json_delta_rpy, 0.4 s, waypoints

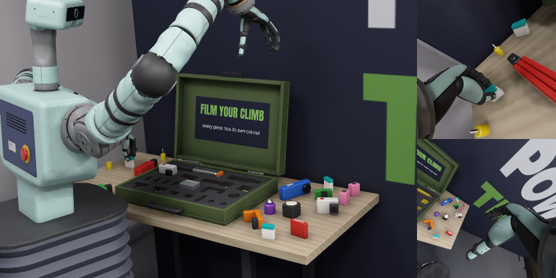R 377 -445 526, 0 0 -100, 100 0 0, 81, tips 13 -10 103, 18 89 104, 3 90 105. L 479 413 38, 0 0 -100, -91 -42 0, 8, tips 13 -29 104, 18 -49 106, 3 -50 105. Base. Camera -648 -1624 780, 57 77 -29, 79 -60 -6

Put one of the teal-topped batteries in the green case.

{"right": {"position": {"x": 0.2, "y": 0.1, "z": -0.1}, "rotation": {"roll": 0.2, "pitch": 0.2, "yaw": 0.0}}, "left": {"position": {"x": -0.9, "y": -3.8, "z": 18.5}, "rotation": {"roll": 0.0, "pitch": -0.1, "yaw": -0.6}, "grip": 0.00, "thumb": {"thumb_x": 1.3, "thumb_y": -14.1, "thumb_z": -5.0}, "index": {"index_x": -0.6, "index_y": 8.8, "index_z": -3.6}, "middle": {"middle_x": 0.2, "middle_y": 5.5, "middle_z": -2.0}}, "base": {"forward": 0.2, "left": 0.1, "turn_left": 0.0}}
